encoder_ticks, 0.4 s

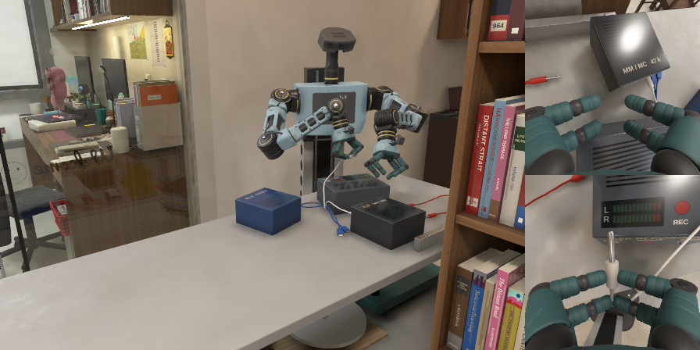R joints 52 20 -54 122 49 -109 155, 414 -8 118, 30 20 -93, 21 -97 -14, 8, tips 19 -12 108, 19 12 107, -19 7 109, -19 -8 109. L joints 77 13 -68 64 -128 71 -31, 688 36 128, 55 -16 -82, 11 -96 26, 26, tips 19 21 109, 19 -21 109, -19 -21 109, -19 22 109. Torso joints 626. Base. Camera 1947 -475 559, -95 7 -30, 8 100 -2
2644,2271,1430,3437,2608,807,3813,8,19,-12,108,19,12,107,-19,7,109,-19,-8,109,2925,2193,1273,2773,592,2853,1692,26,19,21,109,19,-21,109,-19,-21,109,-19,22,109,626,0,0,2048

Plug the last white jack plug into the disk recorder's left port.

2645,2263,1424,3422,2614,798,3813,0,19,-8,105,19,5,103,-19,-2,102,-19,1,102,2914,2199,1269,2780,587,2844,1696,25,19,21,109,19,-21,109,-19,-22,109,-19,22,109,626,0,0,2048
